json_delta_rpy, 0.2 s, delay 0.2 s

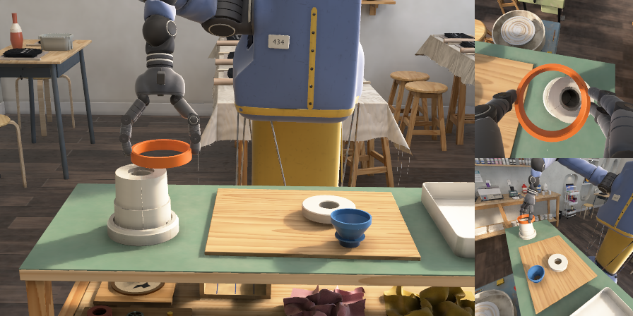R 839 -265 205, 39 7 -92, 21 -98 1, 128, tips 0 -78 177, 15 72 178, -15 73 178. Camera 2259 96 664, -94 -12 -32, -13 99 1

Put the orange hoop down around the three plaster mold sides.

{"arm": {"position": {"x": 2.0, "y": -8.9, "z": -6.4}, "rotation": {"roll": 0.0, "pitch": 0.1, "yaw": -0.7}, "grip": 0.74}}
